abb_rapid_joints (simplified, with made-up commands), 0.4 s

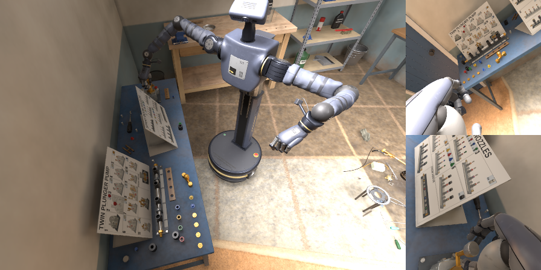R joints 26 102 -61 84 148 -36 -69, 394 -602 966, 0 0 -100, 93 36 0, 31, tips 15 24 124, 24 70 125, 6 70 125, -10 40 66, -21 39 59. L joints 111 100 -94 109 104 -71 -19, 419 460 1154, 0 0 -100, -88 48 0, 23, tips 17 -21 106, 16 -73 108, 6 -44 74, -10 -40 66, -21 -39 60. Torso joints 772. Base. Camera 998 563 1860, -45 -45 -77, -68 73 -4
T_ROB_R: MoveAbsJ [26.3,101.6,-60.7,84.4,147.6,-35.6,-69.5], v10, fine, tool0;
T_ROB_R: g_MoveTo 31.0;
T_ROB_R: Set_thumb [14.6,24.0,124.4];
T_ROB_R: Set_index [24.1,70.3,125.4];
T_ROB_R: Set_middle [5.7,69.8,125.5];
T_ROB_R: Set_ring [-10.2,40.1,65.7];
T_ROB_R: Set_little [-21.2,39.2,59.4];
T_ROB_L: MoveAbsJ [110.5,99.5,-93.8,108.8,104.0,-71.3,-18.9], v10, fine, tool0;
T_ROB_L: g_MoveTo 22.8;
T_ROB_L: Set_thumb [16.8,-20.6,106.3];
T_ROB_L: Set_index [16.4,-73.2,107.9];
T_ROB_L: Set_middle [6.4,-43.7,73.8];
T_ROB_L: Set_ring [-9.8,-40.4,66.0];
T_ROB_L: Set_little [-21.1,-38.8,59.9];
Set_torso [771.8];
Set_base [0.0,0.0,0.0];

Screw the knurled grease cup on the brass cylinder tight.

T_ROB_R: MoveAbsJ [31.5,91.6,-55.2,68.8,140.6,-63.6,-91.1], v200, fine, tool0;
T_ROB_R: g_MoveTo 30.9;
T_ROB_R: Set_thumb [14.8,23.3,124.3];
T_ROB_R: Set_index [24.1,71.0,125.4];
T_ROB_R: Set_middle [5.7,70.5,125.4];
T_ROB_R: Set_ring [-10.3,40.0,65.7];
T_ROB_R: Set_little [-21.5,39.2,58.8];
T_ROB_L: g_MoveTo 22.9;
T_ROB_L: Set_thumb [16.9,-20.7,106.3];
T_ROB_L: Set_index [16.3,-72.7,107.6];
T_ROB_L: Set_ring [-9.8,-40.4,65.7];
T_ROB_L: Set_little [-20.9,-38.7,59.9];
Set_base [-0.1,0.0,0.0];
